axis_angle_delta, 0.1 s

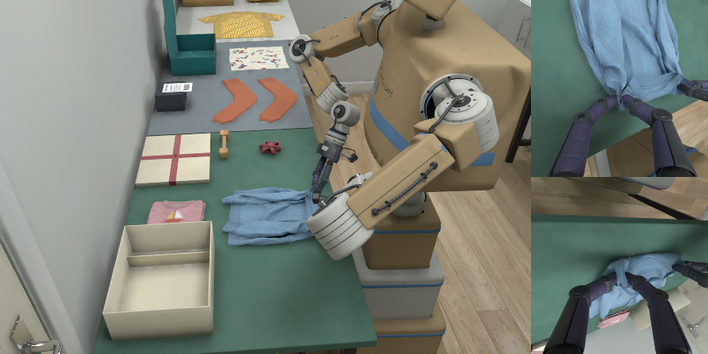R 236 -76 841, 37 43 -82, -17 90 40, 1, tips 0 -8 147, 0 10 148. L 241 77 840, 37 -42 -83, -17 -91 38, 2, tips 0 11 147, 0 -8 147. Base. Camera 392 987 1694, -1 -80 -60, -100 2 -1

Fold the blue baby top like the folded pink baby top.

right gripper: 3.7; thumb: 0.0 -2.1 -0.1; index: 0.0 1.9 -0.2
left position: 0.0 0.0 0.0; gripper: 3.8; thumb: 0.0 2.0 -0.1; index: 0.0 -2.2 -0.1
base: 0.0 0.0 0.0
